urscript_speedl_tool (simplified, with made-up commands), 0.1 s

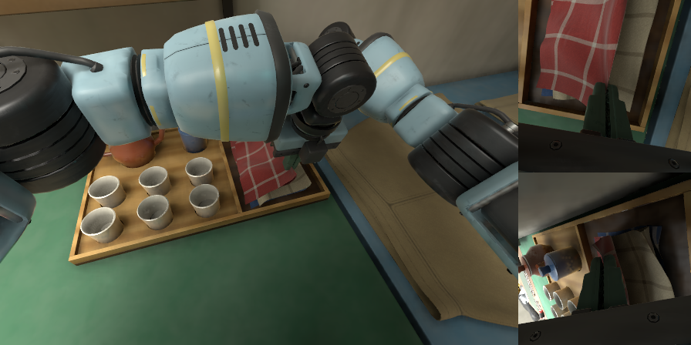R 8 340 500, -73 69 1, 68 71 19, 2. L 61 336 315, -14 96 24, 96 7 27, 2. Base. Head -5 49. Camera 1195, 0 76 65, 100 0 0

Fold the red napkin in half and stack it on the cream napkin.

right: speedl(in_tool([0.000, 0.067, 0.011, 0.00, 0.00, 0.00]), a=5)
right: rq_move(245)
left: speedl(in_tool([-0.013, 0.048, 0.045, 0.08, -0.10, 0.02]), a=5)
left: rq_move(255)
set_base([0.000, 0.000, 0.00])
set_head([0.00, 0.00])
